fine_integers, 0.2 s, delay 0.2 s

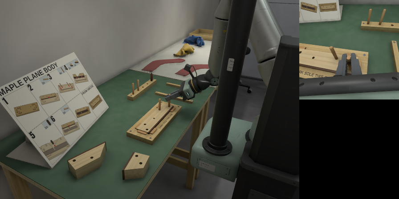R 202 437 877, -22 81 -54, 97 26 0, 8. Camera -656 66 1365, 77 42 -47, 48 -88 1
20246,43739,87719,-13676,-17803,-7415,832

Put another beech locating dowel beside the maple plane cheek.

20252,43740,86771,-13679,-17802,-7419,33
